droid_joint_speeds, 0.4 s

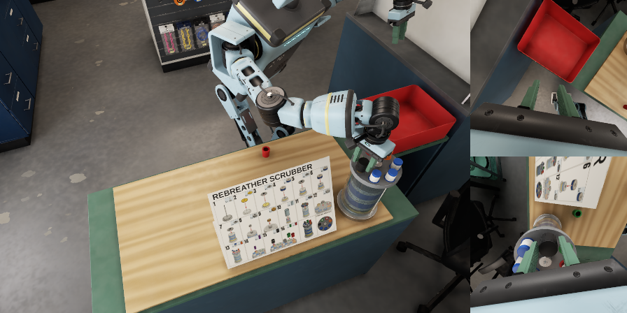R joints 118 31 -73 57 81 -104 125, 649 -304 302, 1 0 -100, -98 18 -1, 40. L joints 143 65 -92 119 99 -93 47, 456 303 374, 25 -4 -97, -14 -99 0, 36. Torso joints 402. Base. Camera 781 -981 1084, -45 43 -78, 73 68 -5

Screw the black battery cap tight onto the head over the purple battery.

[0.04, 0.01, -0.08, 0.02, 0.05, 0.03, -2.06, 0.64, 0.00, 0.00, 0.00, 0.00, 0.00, 0.00, 0.00, 0.68, -0.001, 0.000, 0.000, 0.000]
